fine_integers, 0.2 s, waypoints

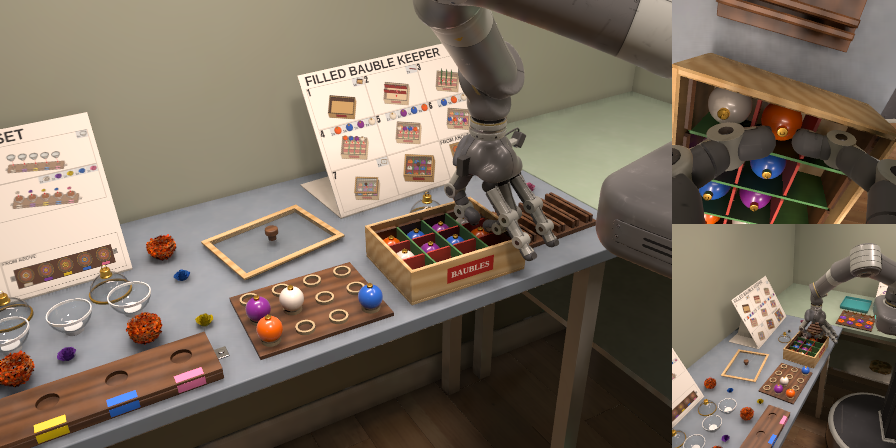R 454 7 858, 2 0 -100, -100 0 -2, 12, tips 0 -19 158, 30 124 157, 0 17 160, -30 126 156. Base. Camera -213 811 1455, 70 -51 -49, -62 -78 -7
45432,721,85804,-22147,22085,-225,1233,0,-1902,15799,3034,12400,15715,0,1662,16035,-3034,12554,15622,0,0,0

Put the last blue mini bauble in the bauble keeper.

45435,807,86726,-22145,22084,-227,1213,0,-1839,15809,3034,12426,15733,0,1676,16028,-3034,12444,15675,-11,0,1
